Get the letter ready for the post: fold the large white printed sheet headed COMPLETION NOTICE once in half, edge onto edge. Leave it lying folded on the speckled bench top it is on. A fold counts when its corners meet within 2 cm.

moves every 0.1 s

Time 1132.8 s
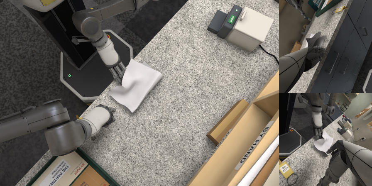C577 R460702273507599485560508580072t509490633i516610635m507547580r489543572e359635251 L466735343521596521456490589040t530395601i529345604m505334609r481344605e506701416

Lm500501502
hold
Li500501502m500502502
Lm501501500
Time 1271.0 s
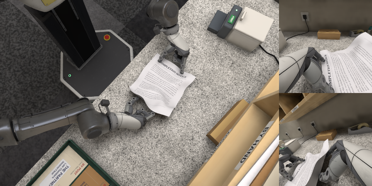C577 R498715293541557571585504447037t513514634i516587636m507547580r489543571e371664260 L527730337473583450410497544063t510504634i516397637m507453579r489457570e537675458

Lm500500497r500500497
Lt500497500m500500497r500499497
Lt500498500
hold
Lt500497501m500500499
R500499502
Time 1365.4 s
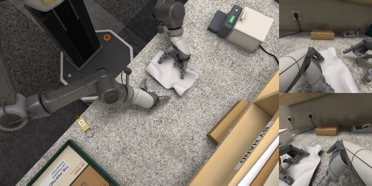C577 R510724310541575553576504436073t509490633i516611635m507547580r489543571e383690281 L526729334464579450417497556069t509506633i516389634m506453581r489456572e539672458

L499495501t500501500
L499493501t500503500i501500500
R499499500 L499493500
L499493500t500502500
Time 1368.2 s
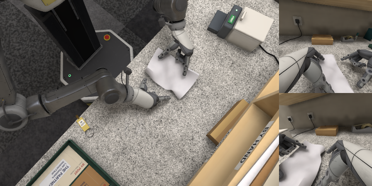C577 R510724310541575553576504436073t509490633i516611635m507547580r489543571e383690281 L526717334464579450417497556072t509509633i517389635m506453581r489457572e544665458

R505500495499500499500t501510501i500493501 L507490501t500497501m500500499
R507499493499500499500t502511500i500491500 L510491499t500496501i500506501m500500497r500500498
R507499493499500498500t502510500i500495499 L512495498t500498500i499501500m501500500r500500499
R506500493t501504500i500496498 L512499497t500499500i500502500
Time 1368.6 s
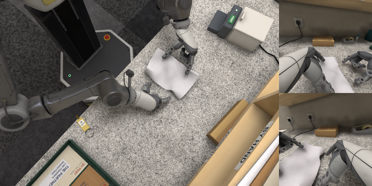C577 R513724307542574552577501436054t511503634i516599636m507547580r489543571e385689281 L530714334464579450417497556064t509505634i516395636m507453579r489456570e546662458

R506500493499500499500t501504500i500499499 L511501496t500499500i500503500m500500499r500500499
R506500493499500499500t501504500i500496500 L508503498i500499500m499500500r500500501
R506500493499500499500t500503500 L504506501t500499500m500500501
R506500493499500498500t500507500i500492500m500500498r500500498 L501510503e498503500
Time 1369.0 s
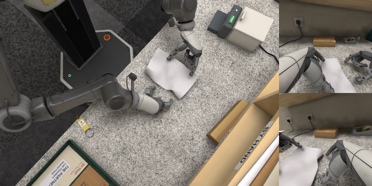C577 R516725304543574551577500436047t512508634i516595636m507547580r489543571e387689280 L534716333464579450417497556064t510504634i516395636m506453580r489457571e547661458

R506499493t500501500i500498500m500500501r500500501 L500513503t500500499e497505500
Rt500499500m500500501r500500501 L500515503
L500515502
R499500500i500501500 L500513502
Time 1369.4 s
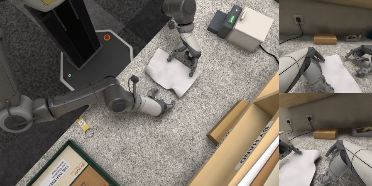C577 R518725303544574551577498436045t512509634i516593636m507547580r489543572e389689279 L534722334464579450417497556064t510504634i516394636m507453580r489456571e545664458

L500511502
L500511502
L500510501
L500508501
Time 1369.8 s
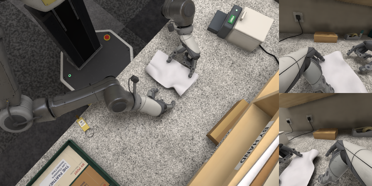C577 R518725302544574551577498436046t512508634i516593636m507547580r489543572e389689280 L535727334464579450417497556064t510504633i516394636m507453580r489456571e543667459

L499507501
L499506500
L499505500t500502500i500498500
L499503500t500503500i500497499
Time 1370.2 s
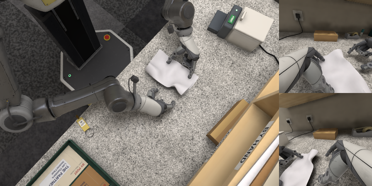C577 R518725302544574551577498436046t512508634i516593636m507547580r489543572e389689280 L535730334464579450417497556065t510504633i516393636m507453580r489456571e541669459

L499502500t500501500i500499500
Lt499505499i500497499
L498502501t499506499i500497499
Lt499507499i500497499
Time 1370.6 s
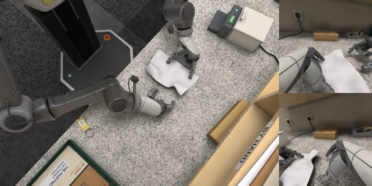C577 R518725302544574551577498436046t512508634i516593636m507547580r489543572e389689280 L535730334463579450417497556069t509507633i516390635m507453580r489456571e541669459

Li500497499
Lt500504498
hold
hold
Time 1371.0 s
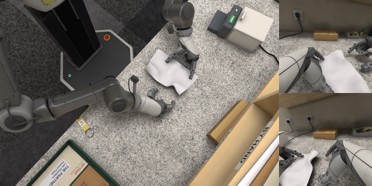C577 R518725303544574551577498436046t512508634i516593636m507547580r489543572e389689280 L535730334463579450417497556074t509510632i516388634m507453580r489456571e541669459

Lt500501500
Lt500499501
Lt500497501i500501500
Li500502500
